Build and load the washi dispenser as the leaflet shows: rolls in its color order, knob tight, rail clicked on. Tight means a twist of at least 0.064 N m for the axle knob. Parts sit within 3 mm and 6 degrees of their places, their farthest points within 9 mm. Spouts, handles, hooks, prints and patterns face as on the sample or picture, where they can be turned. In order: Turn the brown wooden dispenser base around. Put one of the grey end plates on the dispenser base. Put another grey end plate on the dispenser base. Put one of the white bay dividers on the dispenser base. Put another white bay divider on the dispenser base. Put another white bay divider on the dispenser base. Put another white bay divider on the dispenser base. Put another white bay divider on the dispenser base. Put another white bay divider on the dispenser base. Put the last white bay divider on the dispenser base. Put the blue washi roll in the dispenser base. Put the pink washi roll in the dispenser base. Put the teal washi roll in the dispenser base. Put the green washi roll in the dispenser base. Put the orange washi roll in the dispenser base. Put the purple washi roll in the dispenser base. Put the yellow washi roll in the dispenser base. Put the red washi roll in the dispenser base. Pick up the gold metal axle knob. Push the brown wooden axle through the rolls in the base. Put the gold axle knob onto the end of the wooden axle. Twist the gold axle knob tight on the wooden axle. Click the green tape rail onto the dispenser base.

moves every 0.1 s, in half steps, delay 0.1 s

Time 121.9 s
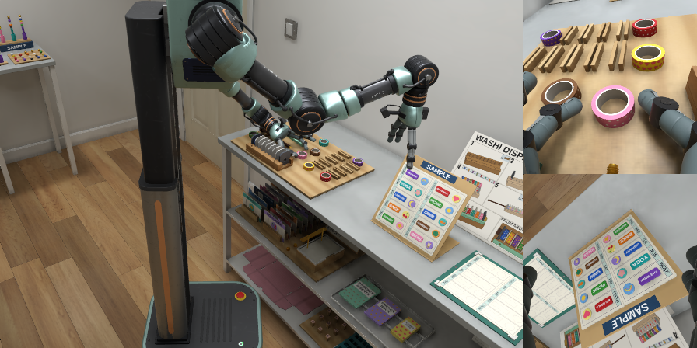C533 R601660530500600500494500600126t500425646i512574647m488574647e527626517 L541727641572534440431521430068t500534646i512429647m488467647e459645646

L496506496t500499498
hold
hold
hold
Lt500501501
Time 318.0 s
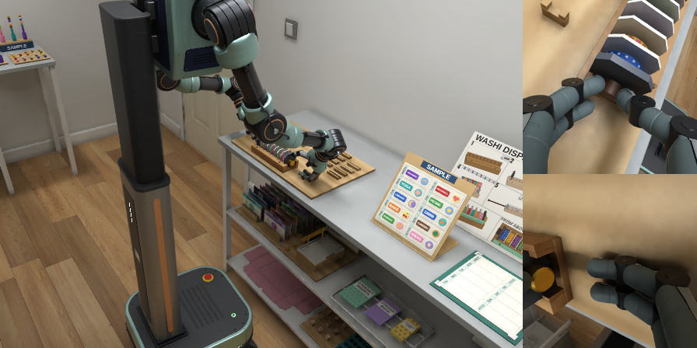C533 R542732604467584542553554434048t500425636i512491632m488490633e504647540 L499723655546576453454475415014t500514645i512488648m488478647e413651639

Ri500505502m500503502
R502502500i500505506m500505501 L503524490
R500490498 L501522490
R498480496i500498503m500501498
R498472496
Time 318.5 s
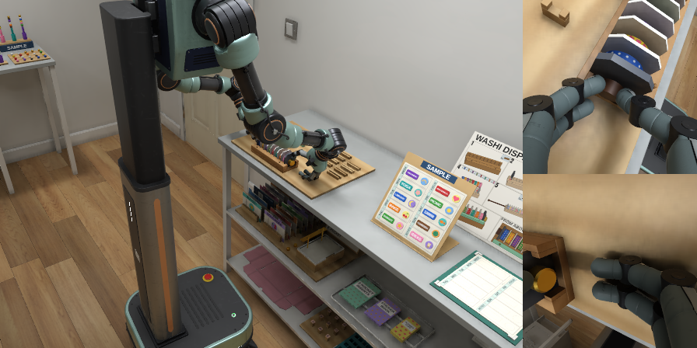C533 R542731604467585542553553434050t500427637i512495634m488493635e503648540 L499723655545576453454474415014t500514646i512488648m488478647e413651639

R498476496i500496498
R496488496
R498496498i500500499m500499500
R500500498
hold
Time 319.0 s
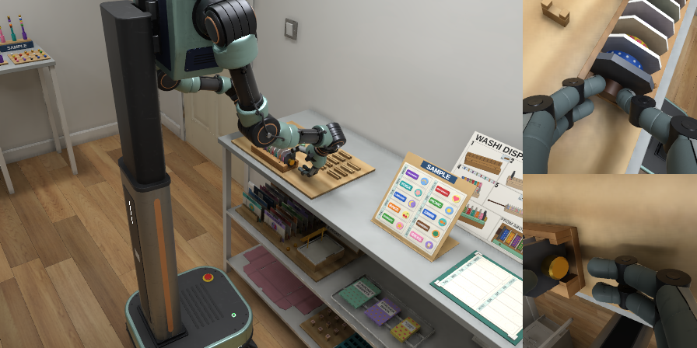C533 R541726604467585542553553434045t500429637i512491633m488492633e499649538 L499723655545576453454474415014t500514646i512488648m488478647e413651639

hold
hold
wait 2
R506502500
hold
hold
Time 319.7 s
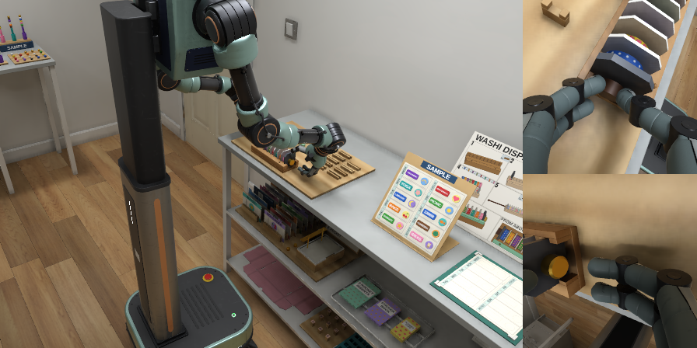C533 R541727603467585542553553434045t500430637i512492633m488492633e499649538 L499723655545576453454474415014t500514646i512488648m488478647e413651639

hold
hold
Rt500504504
Rt500507508
hold
Rt500503505
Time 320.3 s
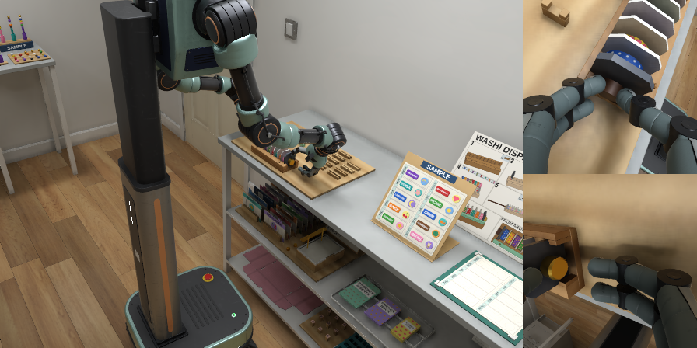C533 R541727604467585542553553434041t500433642i512492633m488492633e499649538 L499723655545576453454474415014t500514646i512488648m488478647e413651639

Rt500500502
Rt500498501
Rt500498500
hold
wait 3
R502502498
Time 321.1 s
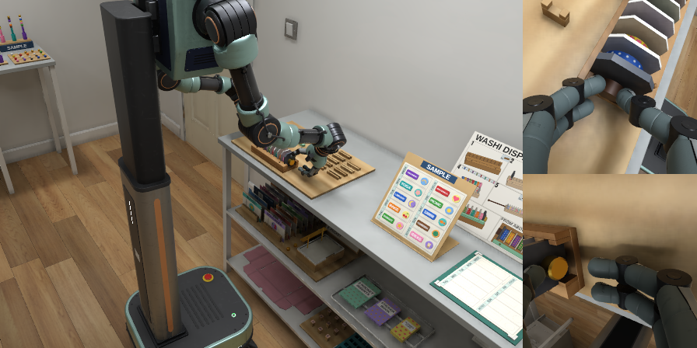C533 R541727604467585542553553434041t500433646i512492633m488492633e499649538 L499723655545576453454474415014t500514646i512488648m488478647e413651639

R502506498
R502510498
R504514498
R504518496t500501500
R502520498t500503499
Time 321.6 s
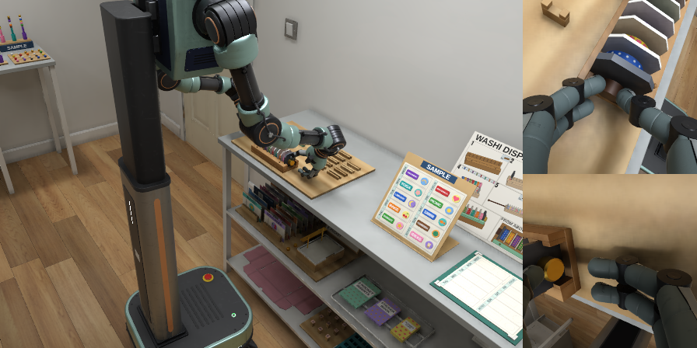C533 R541729603467585542553553434043t500432645i512492633m488492633e500649538 L499723655545576453454474415014t500514646i512488648m488478647e413651639

R502520500
R502518500t500507500
R502516500t500513502
R504514502t500519504
R506512502t500525506
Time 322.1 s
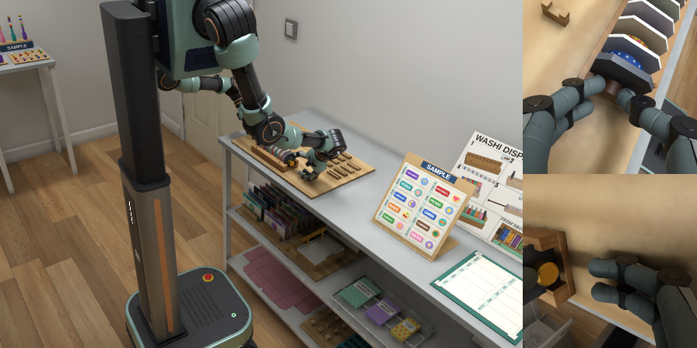C533 R542731604466584543552555435046t500428641i512492633m488492633e503648539 L499723655545576453454475415014t500514646i512488648m488478647e413651639

Rt500530506
Rt500532506
hold
Rt500526504
R501518490t500521503
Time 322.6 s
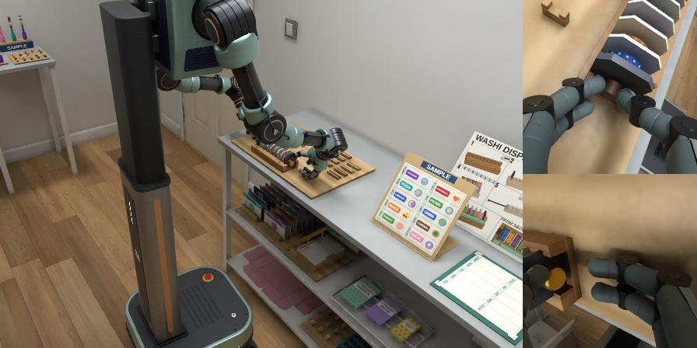C533 R543730605466583545551556435038t500437646i512492633m488492633e504648539 L499723655546576453454474415014t500514646i512488648m488478647e413651639

R501510490t500515502
R502498492t500510501
R500484494t500505499
R500472496t500500498 L501518490
R500464498t500495496 L498504492
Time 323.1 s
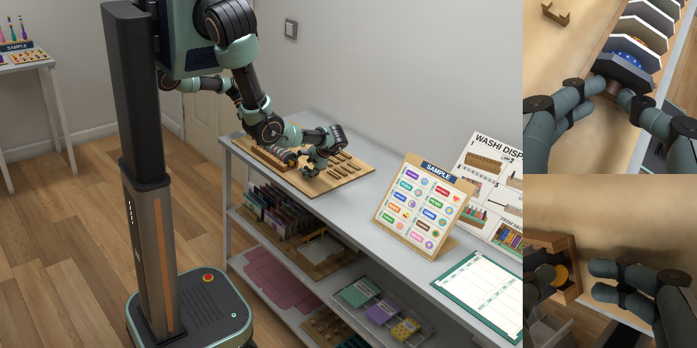C533 R543727604467584542552554434031t500443646i512492633m488492633e502648539 L499723655545576453454474415014t500514646i512488648m488478647e413651639

R500464498t500492496 L496490496
R500476498t500492500 L496482498i500501498
L494478502i500501496
L488476509
Rt500500501 L485476511i500497500
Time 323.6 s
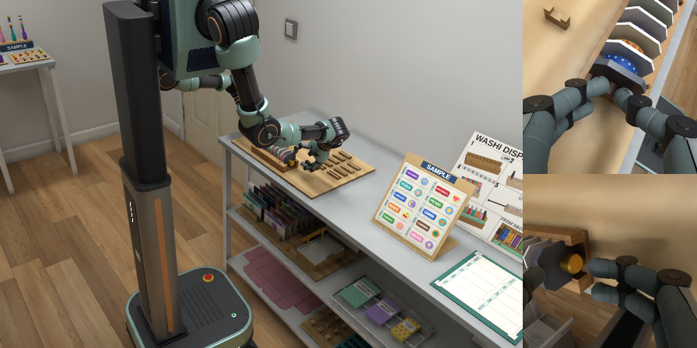C533 R543721604467585542552553433042t500433644i512492633m488492633e498650537 L499719656544576453455474415010t500512646i512491645m488478647e411651639

L490484509i500498502
hold
L500498500
hold
hold
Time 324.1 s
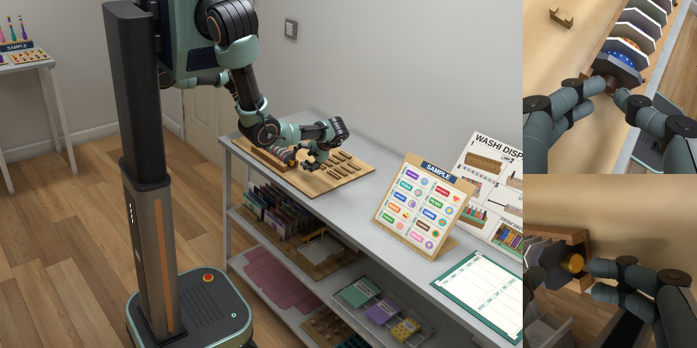C533 R543721604467585541553553434041t500433645i512492633m488492633e498649538 L497717657544576453455474415011t500512646i512488647m488478647e408651640

hold
R496498498
R494498498
hold
hold
hold
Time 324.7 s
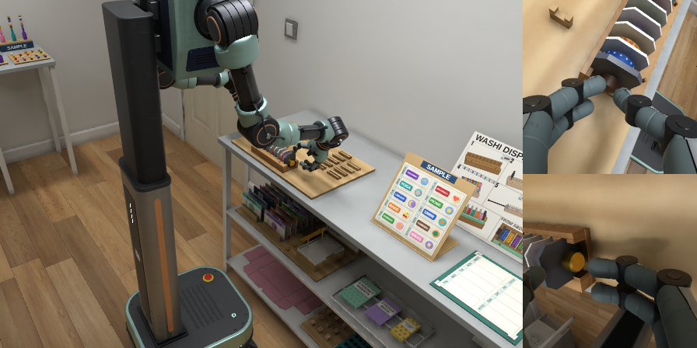C533 R542721604467585542553553434041t500433645i512492633m488492633e498650537 L497717657544576453455474415011t500512646i512488647m488478647e408651641

R498486498t500502500 L500480498t500508499i500493500m500503500
R498474498 L496464502502504498500
R498468498 L481468517514522493500
R498472498t500502500 L466484530525540487500
R498484498t500499500 L456496540533554482500
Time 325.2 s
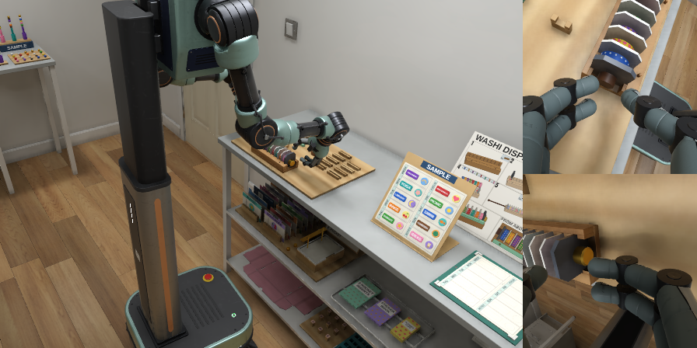C533 R542716604467585542553553434039t500435645i512492633m488492633e497650537 L495711660542578454445481418020t500519645i512482647m488481647e406650642

Rt500499500 L452502547539562480500t500501500
Rt500500501 L451504549539564480500
Rt500501500 L449504549539566482500
R500498498 L448504547537568482500
L450504547537568482500
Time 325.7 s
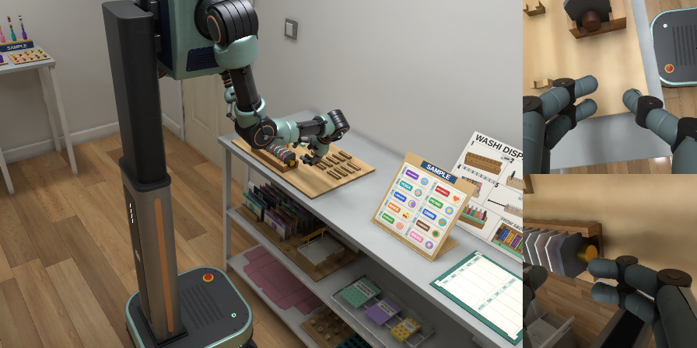C533 R542715604467585541553553434039t500435646i512492633m488492633e496650537 L481712673532587462409517463022t500520645i512481647m488481646e399646651

Rt500499500 L451504549535570484500
L449502549533572486500
L451504549531572488500
Rt500501500 L451504549529572488500
L450504547528574490500
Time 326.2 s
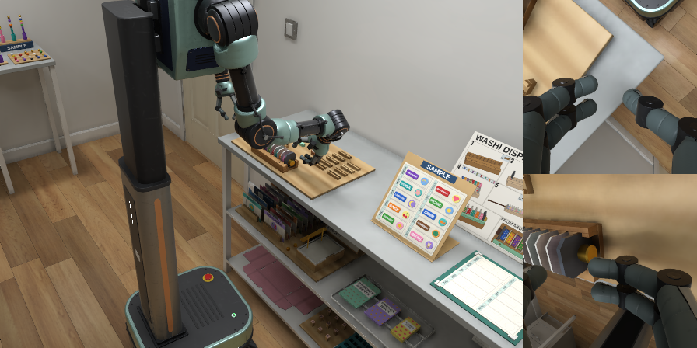C533 R542715604467585542553553434040t500435645i512492633m488492633e496650537 L468714687521594472411530533022t500520645i512481647m488481646e393641657

L450504545526574493500
Rt500499500 L450504545526574495500
L452502545524574495500
L452502547522574497500
Rt500501500 L452504547520576499500
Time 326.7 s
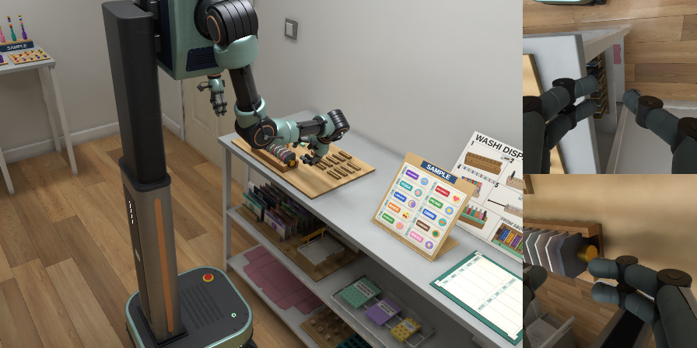C533 R542715604467585542553553434040t500435645i512492633m488492633e496650537 L454715701511598483456520588022t500520645i512481647m488481646e388635663

L450504545518576501500
L452502545518574503500
Rt500499500 L452502545518574503500
L460502536514566503500
L475500521508540504500
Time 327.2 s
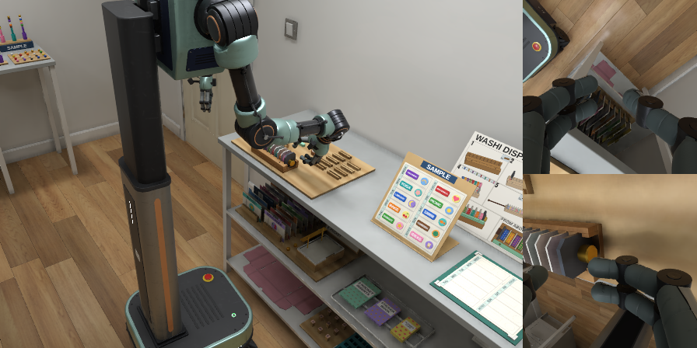C533 R542715604467585541553553434039t500435645i512492633m488492633e496650537 L441717714502600495523505597022t500520645i512481647m488481646e384631667

Rt500501500
Rt500501500 L500498498502502500500
hold
Rt500499500
hold
hold
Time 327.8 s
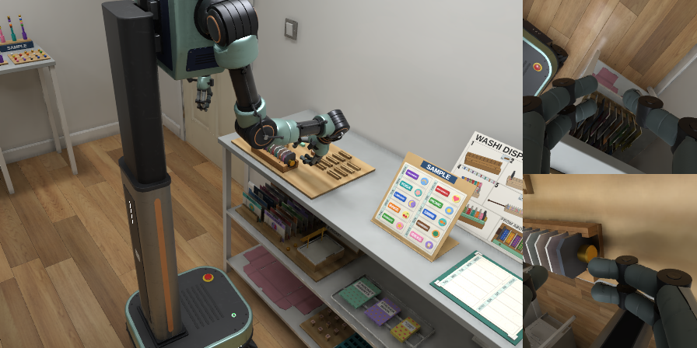C533 R542715604467585541553553434040t500435645i512492633m488492633e496650537 L439717716500600497535502594022t500520645i512481647m488481646e384630667

Rt500501500 L492500504502510500500
Rt500501500 L485502511504520500500
L486500509504516500500
Rt500499500
L500496498
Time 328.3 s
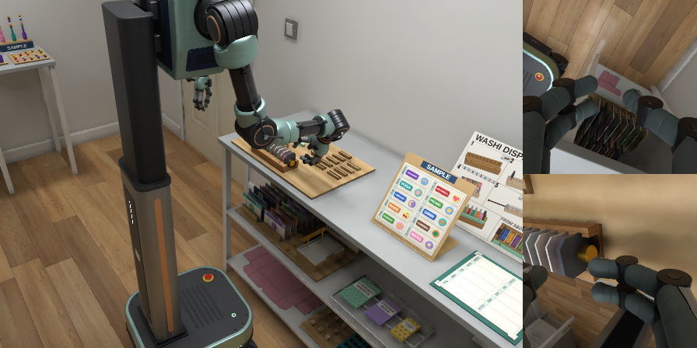C533 R542715604467585541553553433039t500435646i512492633m488492633e496650537 L437718718500600499544501590022t500520645i512481647m488481646e383629668

hold
Rt500501500
Rt500501500
R500498498
R502498498t500499500
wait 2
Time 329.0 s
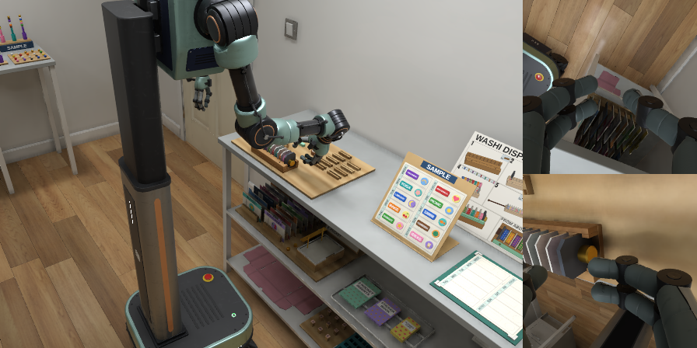C533 R542715604467585541553553434040t500435646i512492633m488492633e496650537 L437718718500600499544500590022t500520645i512481647m488481646e383629668

Rt500501500
Rt500500499
B501499497
Rt500499500 B502497486
B505494471
Rt500501500 B508490457
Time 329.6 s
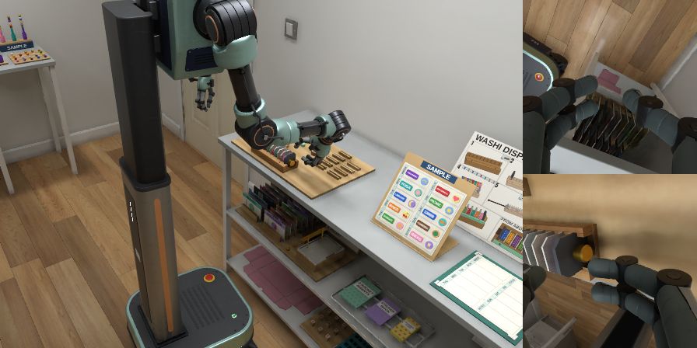C533 R544715601468585542551553432041t500434645i512492633m488492633e497650536 L441718717500600499546500589022t500520645i512481647m488481646e385629668

B510487445
B511485436
Rt500501500 B512483429
Rt500499500 B513483427
B512483428
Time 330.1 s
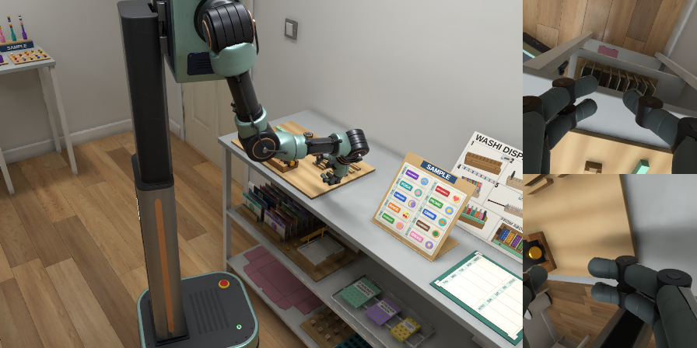C533 R560715571478585548534553422039t500435645i512492633m488492633e498650519 L486718707500600499565501576022t500520645i512481647m488481646e416629673

Rt500500501 B511485434
Rt500501500 B509487442
B508489452
B506492465
Rt500499500 B504495479
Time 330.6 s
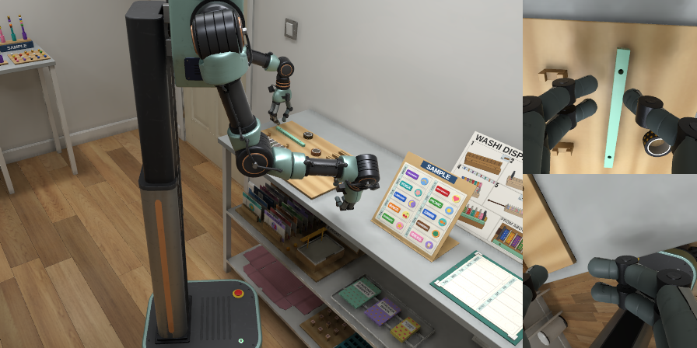C533 R567715539490585552516553417039t500435645i512492633m488492633e495650502 L525718688499600500580501560022t500520645i512481647m488481646e451629670

hold
hold
Rt500501500
hold
hold
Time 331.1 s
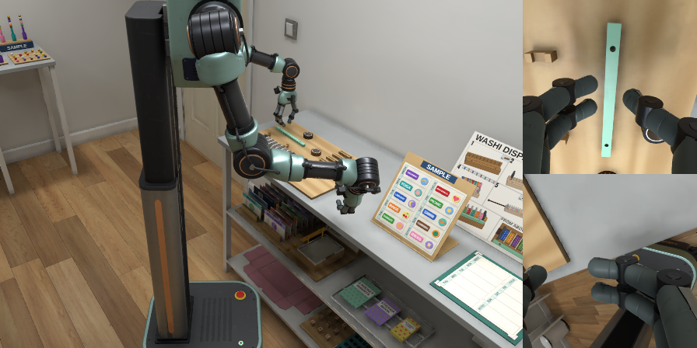C533 R567715536491585552514553416040t500435646i512492633m488492633e494650499 L528718687500600500582500558022t500520645i512481647m488481646e457629668

Rt500499500
hold
hold
Rt500501500
Rt500501500
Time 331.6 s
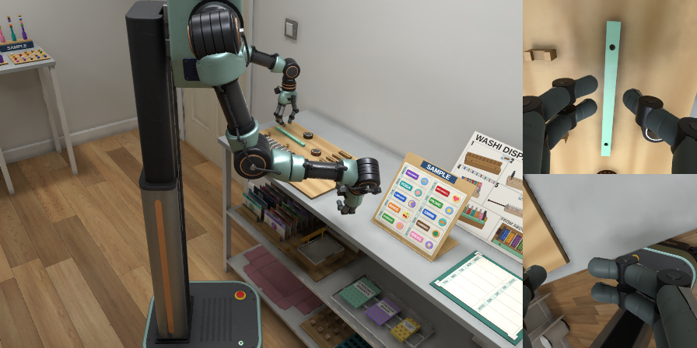C533 R567715536491585552514553416040t500434645i512492633m488492633e494650499 L528718686500600500582500558022t500520645i512481647m488481646e457629668

L498502498
Rt500499500 L498510498
L500518498502502500500
L498522498
Rt500501500 L498518498
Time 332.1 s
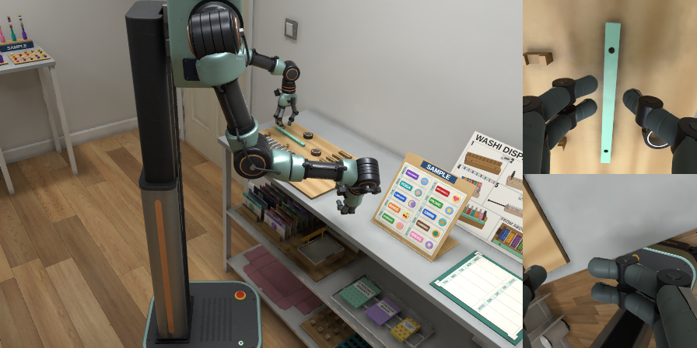C533 R567715536491585552514553416040t500434646i512492633m488492633e494650499 L528721686500600500582500557022t500520645i512481647m488481646e458631667

Rt500501500 L498508498500500498500
hold
Rt500499500
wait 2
Rt500501500
Rt500500499
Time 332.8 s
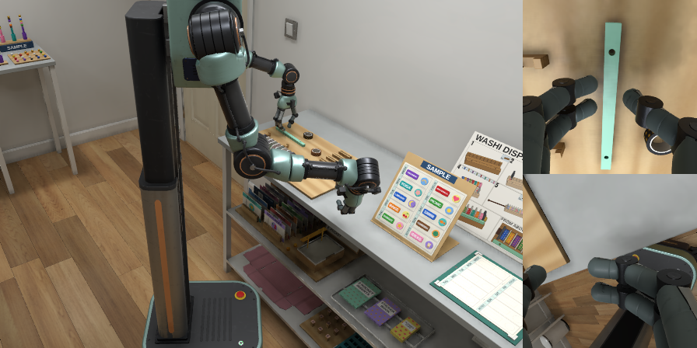C533 R567715536491585552514553416041t500434646i512492633m488492633e494650499 L528723686500600500582500557022t500520645i512481647m488481646e458632665

hold
Rt500499500
hold
Rt500501500
hold
L500508494
Rt500501500 L502522492
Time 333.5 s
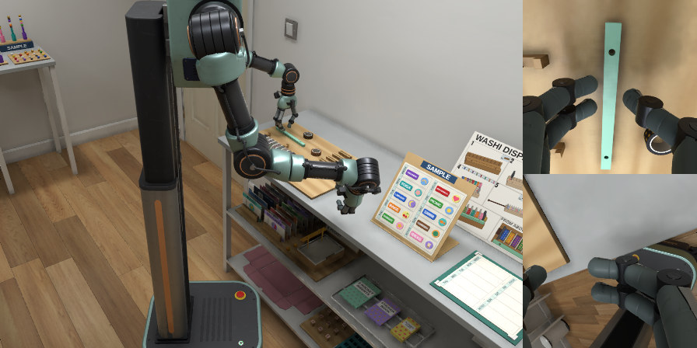C533 R567715536491585552514553416040t500435645i512492633m488492633e494650499 L528723686500600500582500557022t500520645i512481647m488481646e458632665

Rt500499500 L500524492
L498520496
Rt500500501 L500510498
Rt500501500
L498498498
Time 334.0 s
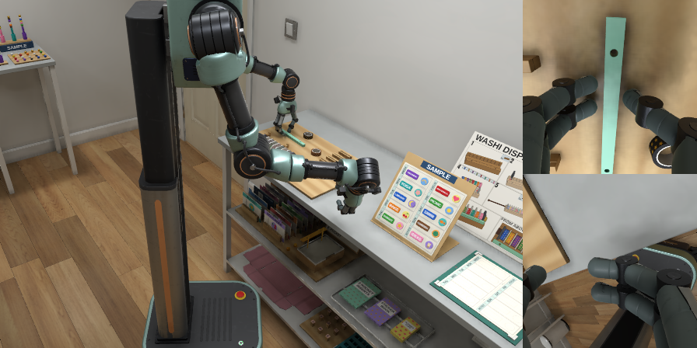C533 R567715536491585552514553416040t500434645i512492633m488492633e494650499 L529728685500600500582500557022t500520645i512481647m488481646e461635662

hold
Rt500499500 Lt500498500i500502500m500502500
Lt500495500i500505500m500505500
Rt500500501
Rt500501500 Lt500495500i500505500m500505500
Lt500495500i500505500m500505500
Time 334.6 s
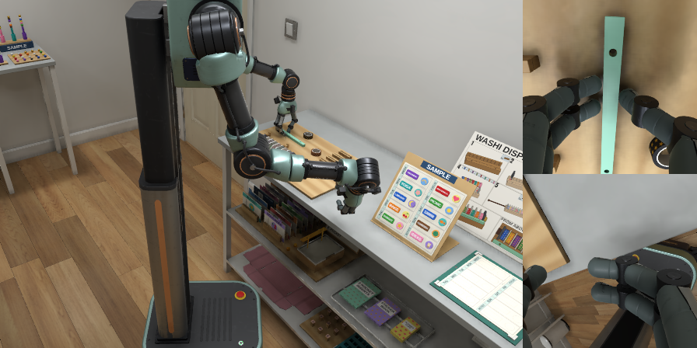C533 R567715536491585552514553416040t500434646i512492633m488492633e494650499 L529729685500600500582500557014t500516645i512485647m488485647e461635662

Rt500500499 Lt500499500i500505500m500505500
Rt500499500 Lt500498499i500502499m500502499
Lt500491496i500506497m500506497
Lt500485493i500510495m500509495
Rt500501500 Lt500483492i500512495m500511495
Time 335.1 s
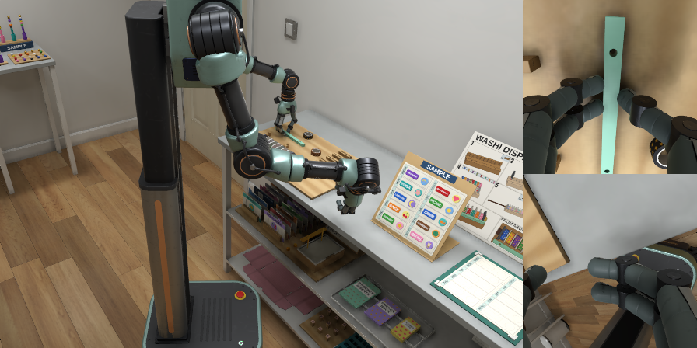C533 R567715536491585552514553416040t500434645i512492633m488492633e494650499 L529729685500600500582500557010t500515645i512488647m488488646e461635662

Rt500501500 Lt500484493
hold
Rt500499500
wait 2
Rt500501500
Rt500501500 L498496498
L496484494
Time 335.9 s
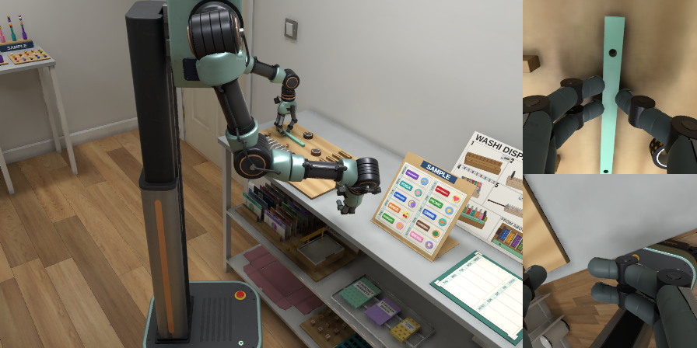C533 R567715536491585552514553416040t500435646i512492633m488492633e494650499 L529729685500600500582500557009t500514645i512488646m488488646e461635662

Rt500499500 L493466490
L482456467500498500500
L469452440
Rt500501500 L460450420500496500500
Rt500500499 L455448412
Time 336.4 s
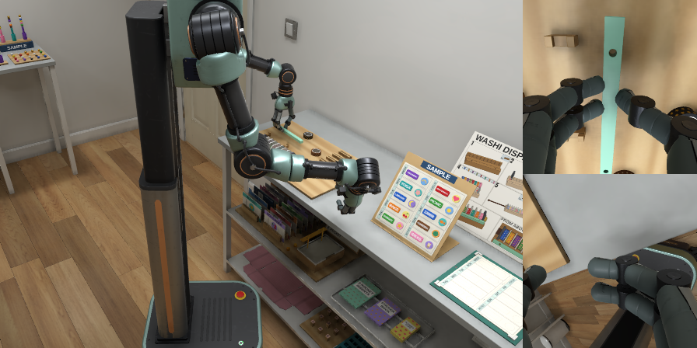C533 R567715536491585552514553416041t500434646i512492633m488492633e494650499 L524719676500600501581499558009t500513645i512488646m488488646e452631666

L453452406498496502500
Rt500499500 L453462402
L452474400500498500500
Rt500501500 L450484397500496500500
L453494402
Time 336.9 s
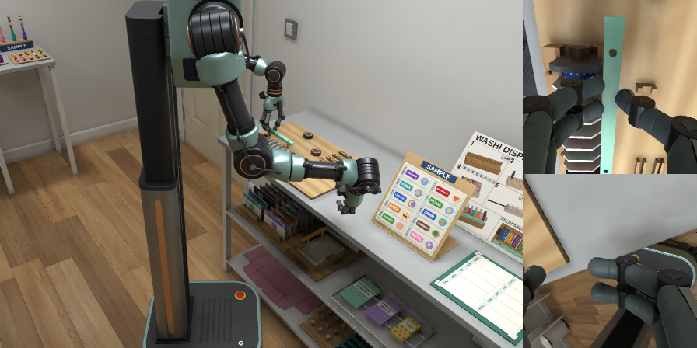C533 R567715536491585552514553416041t500434645i512492633m488492633e494650499 L512709650500600501580499561009t500513645i512488646m488488646e438626665

L455504410498498500500
Rt500501500 L469516438
Rt500499500 L484528471
L495524490
Rt500500501
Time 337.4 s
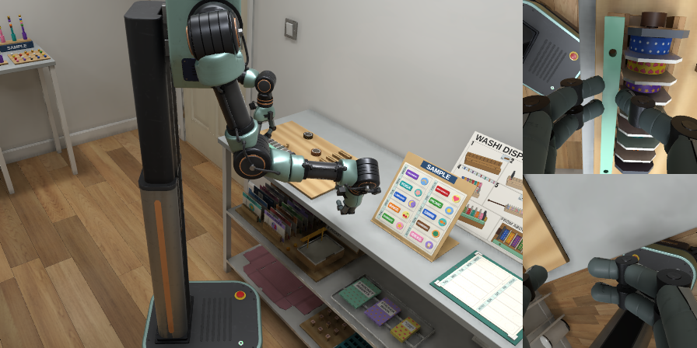C533 R567715536491585552514553417040t500435645i512492633m488492633e494650499 L504713634500600500578500562009t500513645i512488646m488488646e427636644

Rt500501500
hold
L496498498
Rt500499500 L496502498502498498500
L498506500504498496500
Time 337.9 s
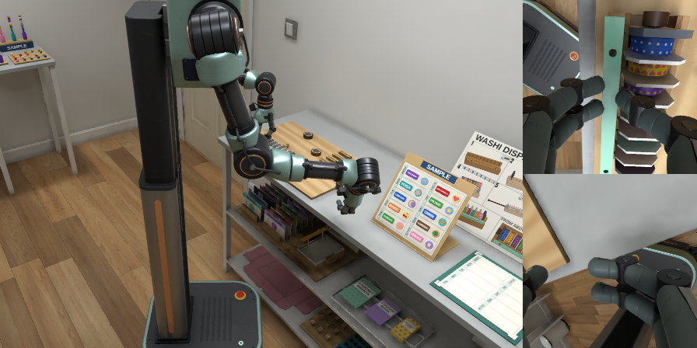C533 R567715536491585552514553416039t500435645i512492633m488492633e494650499 L504714634500600500579500562009t500513645i512488646m488488646e427636643

Rt500500501 L498514500504500496500
Rt500501500 L498518500
L500516498
Rt500500499 L500512500
Rt500499500 L498508500
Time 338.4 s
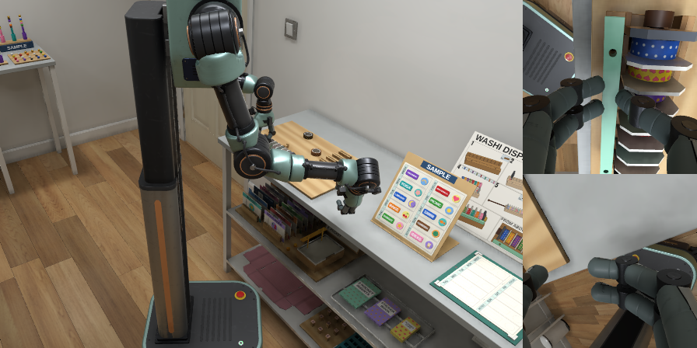C533 R567715536491585552514553416039t500435646i512492633m488492633e494650499 L504718634502600502578497562009t500513645i512488646m488488646e427638639

L498504500
hold
Rt500501500 L496500498
Rt500501500
L498500498
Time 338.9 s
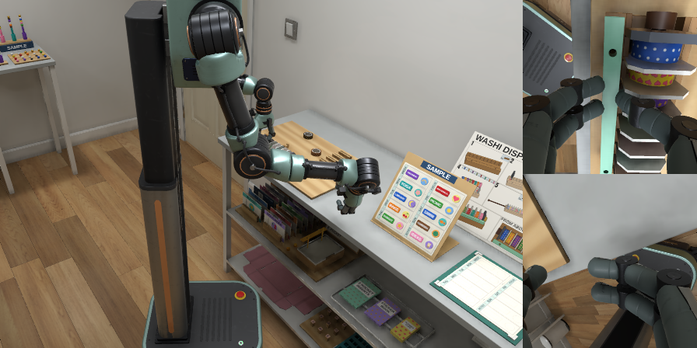C533 R567715536491585552514553416040t500435646i512492633m488492633e494650499 L504719634502600502578497562009t500513645i512488646m488488646e427638639

Rt500499500
hold
hold
Rt500501500
Rt500501500 Lt500487495i500510496m500510497
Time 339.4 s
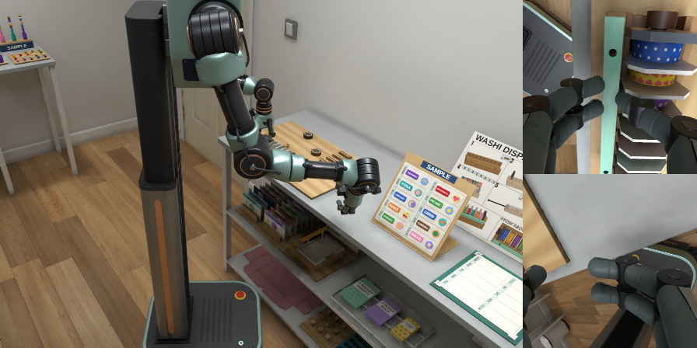C533 R567715536491585552514553416040t500434646i512492633m488492633e494650499 L504720634502600502578497562009t500513645i512488646m488488646e427638639

Lt500495498i500504499m500504499
Rt500499500 Lt500501500i500499500m500499500
Lt500502500i500498500m500498500
Lt500503500i500497500m500497500
Rt500501500
Rt500500499
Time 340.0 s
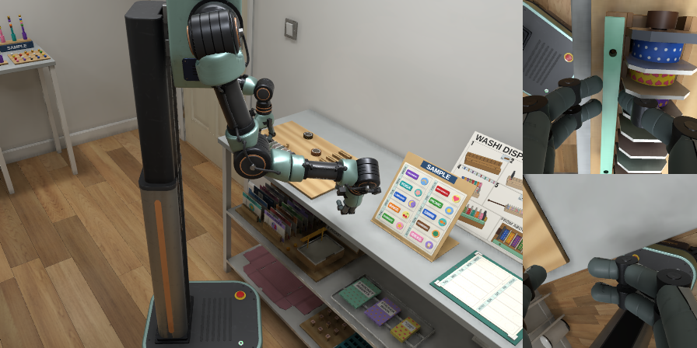C533 R567715536491585552514553416041t500434646i512492633m488492633e494650499 L504719634502600502578497562013t500516645i512486647m488486646e427638639

hold
Rt500499500 Lt500501500
hold
Rt500501500 Lt500501500
hold
L498500498
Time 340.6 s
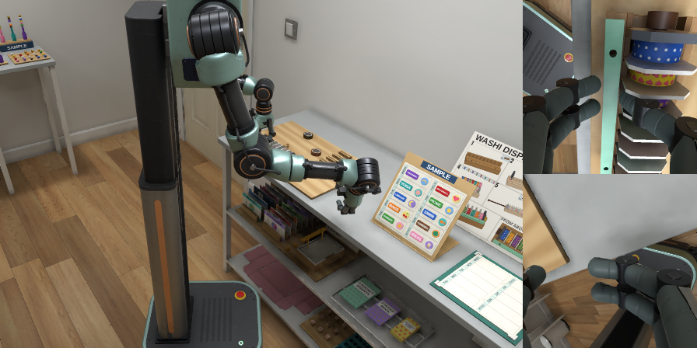C533 R567715536491585552514553416040t500434645i512492633m488492633e494650499 L504720634502600502578497562016t500517645i512484647m488484647e427638639

Rt500501500 Lt500502500
Rt500499500 L496498498
L496494498
Rt500500501 L496492496t500501500
Rt500501500 L494488496t500500501i500499500m500499500
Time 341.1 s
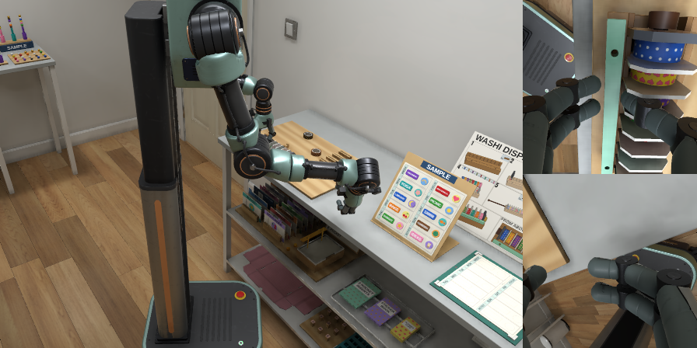C533 R567715536491585552514553416040t500434645i512492633m488492633e494650499 L504719634502600502578497562017t500519645i512484647m488484647e426638638

L492484494
L485486487507500490500
Rt500499500 L481492475517500477500i500499500m500499500
L496494462515500481500
Rt500500501 L520496455508500492500
